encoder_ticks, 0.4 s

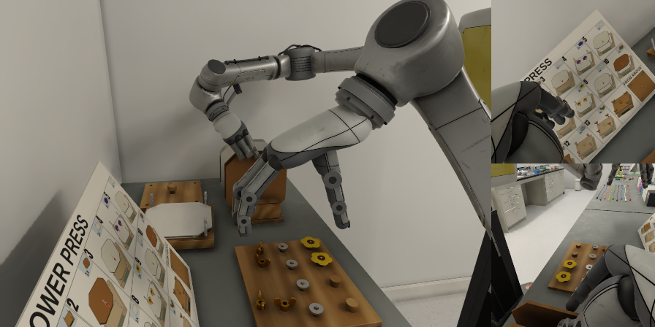R joints 65 60 -65 87 133 -92 -48, 528 -260 184, -57 -8 -82, -14 99 0, 3, tips 16 37 134, 17 65 135, 6 47 80, -11 43 71. L joints 34 43 -26 144 36 -115 62, 519 217 257, 0 0 -100, -100 0 0, 104, tips 9 10 133, 25 -112 135, 6 -113 135, -11 -113 131. Torso joints 742. Base. Camera 599 571 454, -5 -94 -33, -100 5 2
2788,2726,1311,3034,3563,1006,1502,3,16,37,134,17,65,135,6,47,80,-11,43,71,2434,2536,1752,3692,2462,736,2749,104,9,10,133,25,-112,135,6,-113,135,-11,-113,131,742,0,0,2048

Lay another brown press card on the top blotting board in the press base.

2788,2727,1312,3036,3563,1007,1502,0,17,42,134,18,60,135,6,47,80,-11,44,71,2434,2535,1752,3692,2462,736,2749,104,9,10,133,25,-112,135,6,-113,135,-11,-113,131,742,0,0,2048
